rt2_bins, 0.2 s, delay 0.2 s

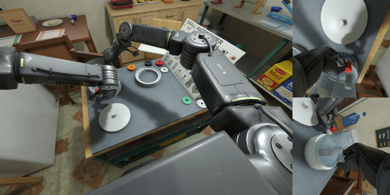R 651 -37 158, 41 11 -90, -26 97 0, 0, tips 12 34 104, 20 44 105, 3 44 105, -8 36 47, -18 35 43. L 524 54 112, 69 58 -43, 11 50 86, 2, tips 9 -32 103, 19 -45 104, 5 -50 104, -9 -35 53, -18 -33 48. Base. Head -22 54. Camera 121 -29 534, 55 -22 -81, -37 -93 0

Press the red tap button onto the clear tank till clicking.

0 128 128 128 128 128 128 255 128 128 128 128 128 128 128 128 128 128 128 128 128 128 128 129 130 130 105 140 124 136 128 138 128 128 119 128 128 121 128 128 128 129 128 128 129 128 128 128 128 128
